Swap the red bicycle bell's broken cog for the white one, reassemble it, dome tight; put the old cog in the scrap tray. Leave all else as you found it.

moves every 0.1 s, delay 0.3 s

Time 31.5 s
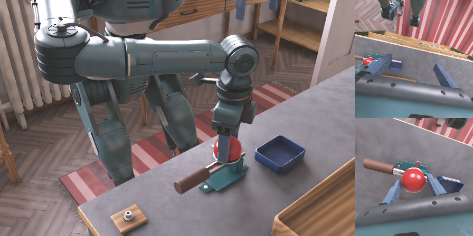C535 R524627403500600500547500588066e449566392 L545579475499600500579500561110e593536533

R500501500500555500500e501499500
R500500500500555500500
R500499500500556500500
R499500500500556500500
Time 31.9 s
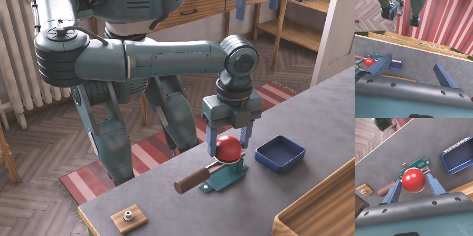C535 R524628403500600500597500526066e449568392 L545579475499600500579500561110e593536533

R500501500500555500500
R500500500500556500500
R500500500500555500500
R500500500500555500500
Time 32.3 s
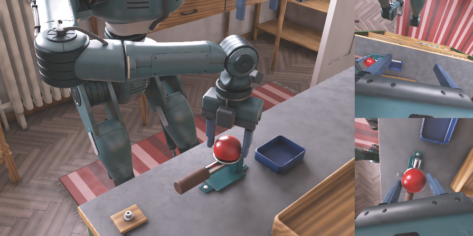C535 R524628403500600500584500446066e449568392 L545579475499600500579500561110e593536533

R500500500500555500500
R500500500499555500500
R500500500499556500500
R500500500500556500500
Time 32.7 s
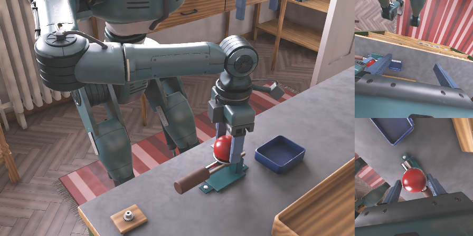C535 R524628403500600501518500402066e449570392 L545579475499600500579500561110e593536533

R500501500500555500500
R500501500500556500500
R500500500500555500500
R500500500500555500500
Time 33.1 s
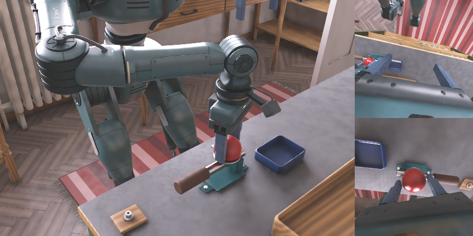C535 R524628403500600500441500420066e449572392 L545579475499600500579500561110e593536533

R500500500500556500500
R500500500500556500500
R500500500500556500500
R500501500500555500500e502503501
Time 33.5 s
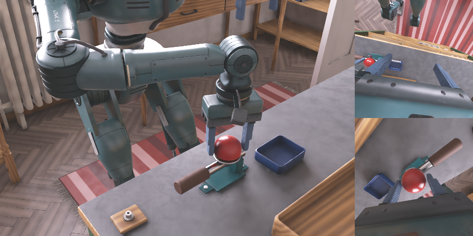C535 R524628403500600500401500488066e449574392 L545579475499600500579500561110e593536533

R500501500500555500500
R500500499500552500500
R500500500500533500500
hold
